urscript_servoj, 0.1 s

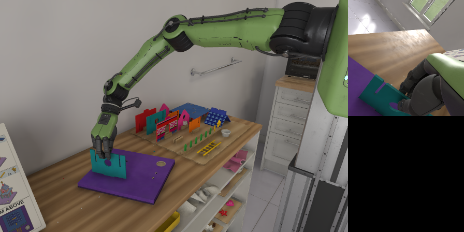R joints -53 88 61 43 68, 311 -617 983, 5 -1 -100, 91 41 4, 0, tips 15 39 124, 24 54 125, 6 53 125, -10 43 56. Torso joints 854. Base. Camera 755 -7 1439, -73 -56 -39, -61 79 3
servoj([-0.9287, 1.5307, 1.0670, 0.7451, 1.1786])
rq_move(255)
set_thumb([0.015, 0.039, 0.124])
set_index([0.024, 0.054, 0.125])
set_middle([0.006, 0.053, 0.125])
set_ring([-0.010, 0.043, 0.056])
set_torso([0.854])
set_base([0.000, 0.000, 0.0000])

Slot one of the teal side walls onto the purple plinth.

servoj([-0.9290, 1.5316, 1.0661, 0.7455, 1.1798])
rq_move(254)
set_thumb([0.016, 0.048, 0.121])
set_index([0.023, 0.049, 0.123])
set_middle([0.006, 0.048, 0.122])
set_torso([0.850])
set_base([0.000, 0.000, -0.0001])
